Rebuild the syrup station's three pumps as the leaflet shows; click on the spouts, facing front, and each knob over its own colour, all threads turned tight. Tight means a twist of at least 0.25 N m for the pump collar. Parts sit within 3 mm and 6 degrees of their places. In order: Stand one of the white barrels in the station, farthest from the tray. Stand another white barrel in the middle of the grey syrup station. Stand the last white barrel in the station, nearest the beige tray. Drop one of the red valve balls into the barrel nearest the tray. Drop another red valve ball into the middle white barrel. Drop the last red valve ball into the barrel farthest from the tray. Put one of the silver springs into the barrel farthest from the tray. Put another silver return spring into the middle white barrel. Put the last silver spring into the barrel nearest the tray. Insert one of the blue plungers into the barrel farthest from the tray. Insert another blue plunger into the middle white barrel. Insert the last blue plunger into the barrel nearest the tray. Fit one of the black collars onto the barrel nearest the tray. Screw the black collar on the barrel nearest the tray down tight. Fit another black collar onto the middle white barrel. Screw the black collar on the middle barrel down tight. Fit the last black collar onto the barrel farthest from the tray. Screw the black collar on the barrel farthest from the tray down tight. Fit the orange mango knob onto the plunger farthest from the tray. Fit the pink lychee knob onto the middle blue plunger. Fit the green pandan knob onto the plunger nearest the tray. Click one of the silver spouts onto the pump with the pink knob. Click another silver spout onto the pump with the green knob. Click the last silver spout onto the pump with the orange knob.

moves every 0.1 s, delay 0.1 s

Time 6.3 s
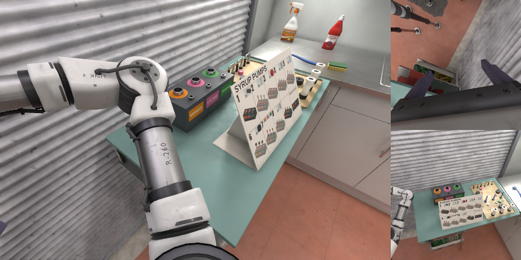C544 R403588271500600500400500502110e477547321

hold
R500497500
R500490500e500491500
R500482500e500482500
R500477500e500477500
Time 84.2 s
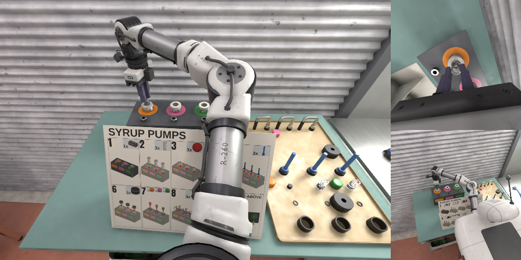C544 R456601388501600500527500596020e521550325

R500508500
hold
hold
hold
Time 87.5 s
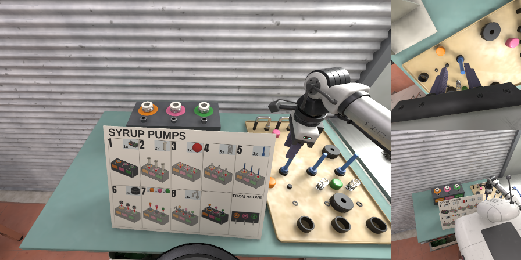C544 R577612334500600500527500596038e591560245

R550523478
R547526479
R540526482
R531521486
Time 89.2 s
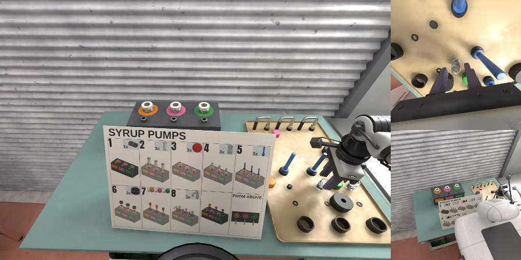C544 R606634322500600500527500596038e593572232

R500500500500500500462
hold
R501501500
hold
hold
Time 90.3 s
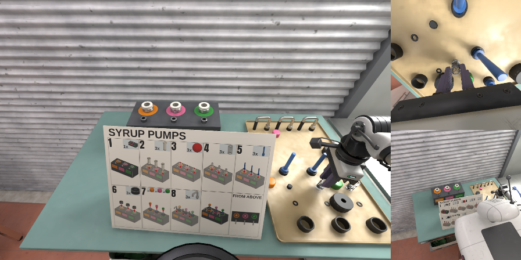C544 R606632322500600500527500596020e593572232

R477456512
R467460518
R461466521
R457473523
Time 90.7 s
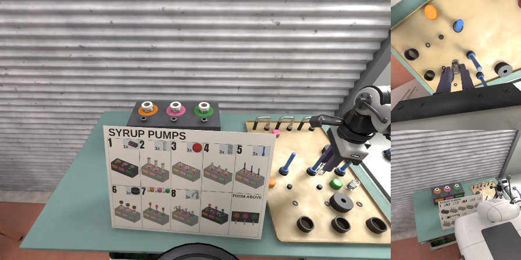C544 R598614326500600500527500596020e592562236

R454478524
R452483526
R451488526
R450492527
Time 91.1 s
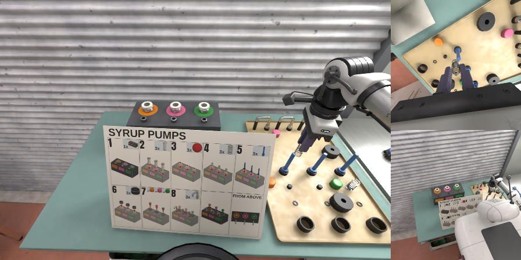C544 R580605336500600500527500596020e590556246

R451494527
R450495527
R450495527
R450495527
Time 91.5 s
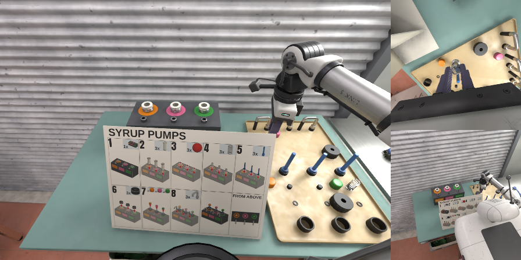C544 R559602347500600500527500596020e587552261

R451495527
R450495527
R450495527
R450495527
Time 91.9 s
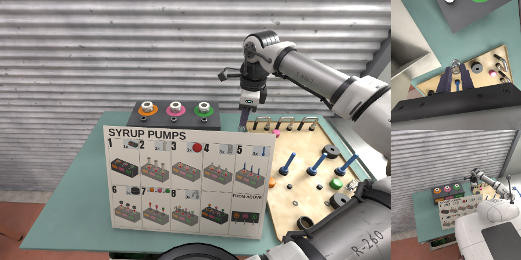C544 R539600358500600500527500596020e580549278

R450494527
R450494527
R450495527
R450495527
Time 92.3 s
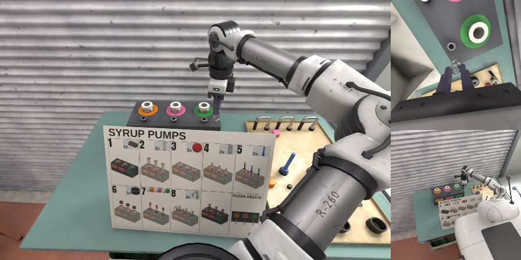C544 R518597369500600499527500596020e569547294

R450495527
R450495527
R451496526
R458497522
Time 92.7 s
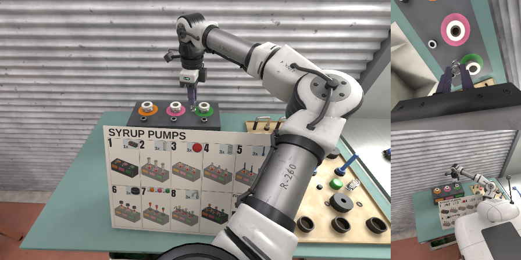C544 R497595380500600499527500596020e553546309

R467498518
R482499511
R493500504
hold
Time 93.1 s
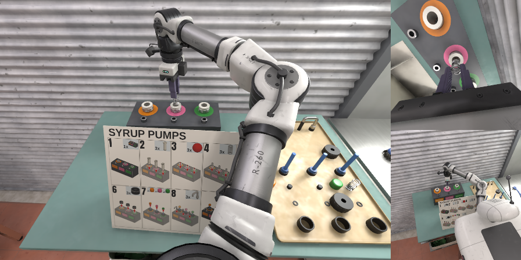C544 R483594387501600500527500596020e540547317

hold
hold
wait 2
R500501501
R500505501
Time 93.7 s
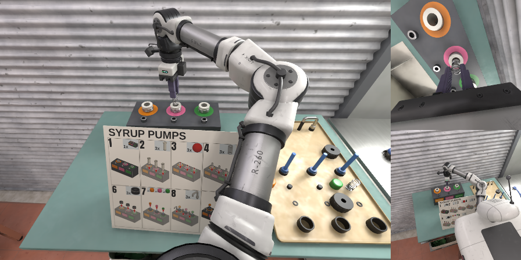C544 R483595387500600500527500596020e540547317

R500509500
R500507500
hold
hold
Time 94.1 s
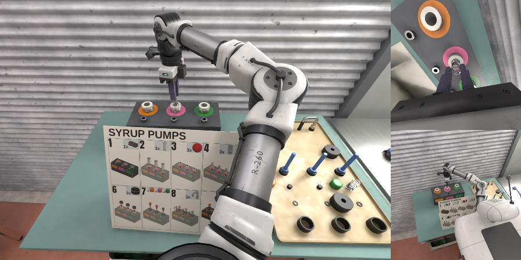C544 R483597387500600500527500596020e540548318

hold
R500510500
R500518500
R500520500
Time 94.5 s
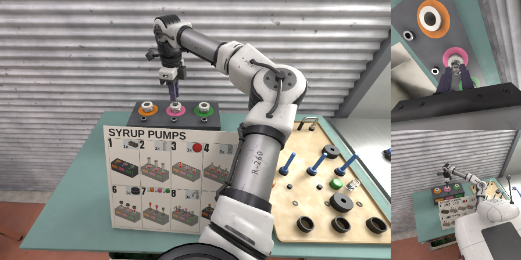C544 R483599387501600500527500596020e540549318

R500515500500500501512
R500508500
hold
hold
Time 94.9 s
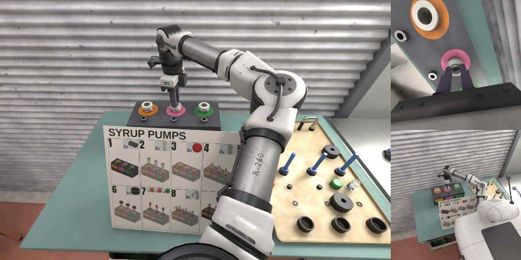C544 R483605387500600500527500596025e542552318

hold
hold
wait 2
R507491497
R515484493
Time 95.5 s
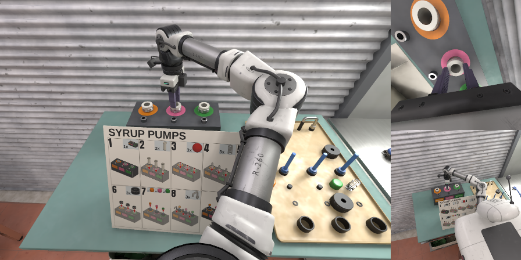C544 R483605387500600500527500596032e542552318

R530487487
R542498481500500499506
R551505477
R553506476
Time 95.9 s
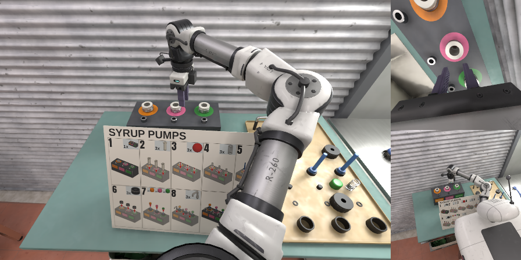C544 R494601383500600500527500596032e551549312

R553506476
R553506476
R553506476
R553506477
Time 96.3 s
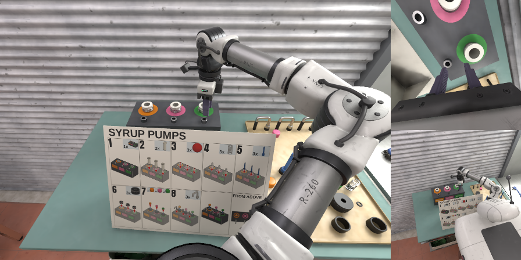C544 R516603373500600501527499596038e567550298

R553506477
R553506476
R553506476
R553506476
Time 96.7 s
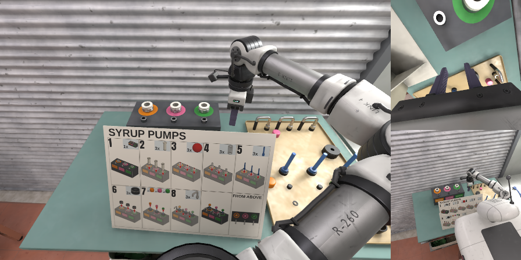C544 R538605363500600501527499596038e579552282

R553506476
R553505476
R553505476
R553506476
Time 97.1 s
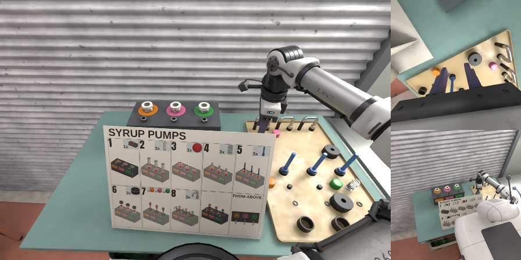C544 R559608353500600500527500596038e586555267

R553506476
R553506476
R552506476
R552506476
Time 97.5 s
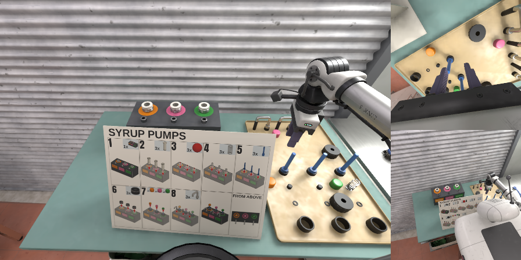C544 R581610344500600500527500596038e590558253

R553507477
R553510477
R551514477
R550518477
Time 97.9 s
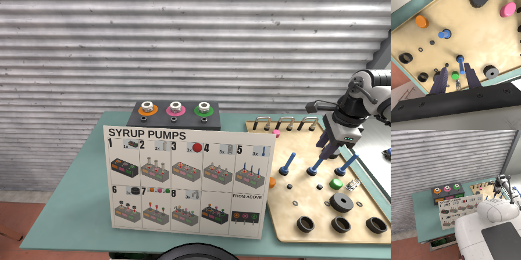C544 R603613334500600500527500596038e592561244

R549522478
R546526479
R539525483
R530521487
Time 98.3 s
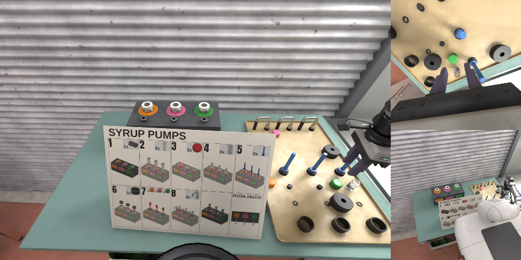C544 R623622325500600500527500596038e593567240

R518511492
hold
hold
R499500501
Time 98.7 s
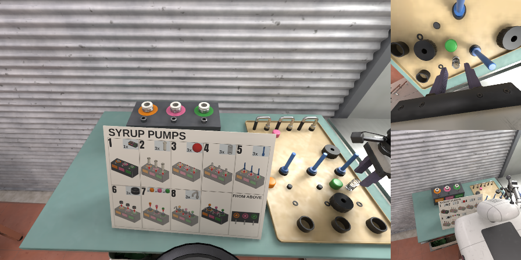C544 R631628321500600500527500596038e593570239

hold
hold
R500507500
R500514500
